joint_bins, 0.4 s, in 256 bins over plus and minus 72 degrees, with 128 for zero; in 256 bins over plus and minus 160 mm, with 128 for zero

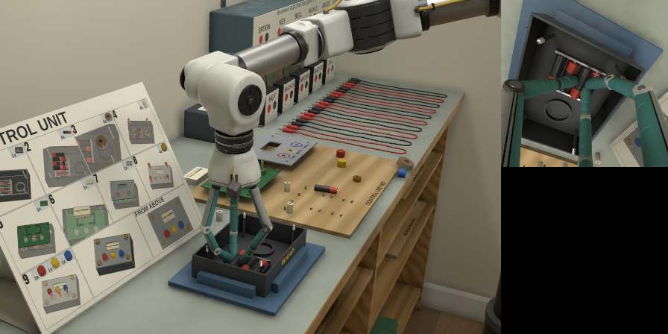R joints 74 -15 -94 52 -105 85 -107, 474 235 35, 0 -9 -100, 100 -8 1, 7, tips 0 -17 199, 7 3 198, -3 4 198. Torso joints 457. Base. Camera 45 1179 616, 37 -85 -37, -91 -41 5

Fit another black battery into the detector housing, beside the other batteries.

128 128 128 128 128 128 128 10 128 116 132 131 134 130 123 139 132 128 128 128 128
